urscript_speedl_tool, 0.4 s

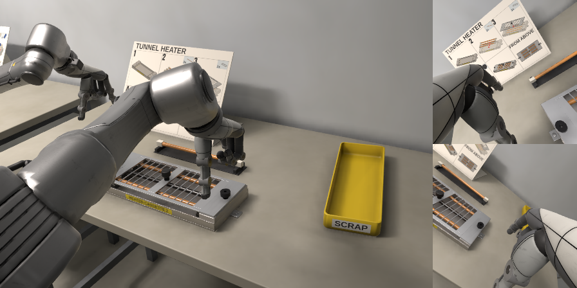R -21 415 681, 0 100 0, 49 0 87, 73, tips 9 -10 133, 17 112 134, 7 47 81, -11 43 72. L -351 422 1080, 0 100 0, -49 0 -87, 73, tips 9 10 133, 17 -111 135, 7 -47 81, -11 -44 71. Base. Camera 605, -3 46 89, 100 6 0

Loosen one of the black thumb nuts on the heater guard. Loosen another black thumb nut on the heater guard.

speedl(in_tool([0.029, 0.064, 0.032, 0.01, 0.00, 0.64]), a=5) # right
rq_move(126) # right
set_thumb([0.006, 0.034, 0.003]) # right
set_index([0.000, -0.044, 0.004]) # right
set_middle([0.000, 0.000, 0.000]) # right
set_ring([0.000, 0.000, 0.000]) # right
speedl(in_tool([0.030, 0.016, 0.030, 0.00, 0.00, 0.63]), a=5) # left
rq_move(121) # left
set_thumb([0.006, -0.034, 0.002]) # left
set_index([0.000, 0.033, 0.002]) # left
set_middle([0.000, 0.000, 0.000]) # left
set_ring([0.000, 0.000, 0.000]) # left
set_base([0.000, 0.000, 0.000])
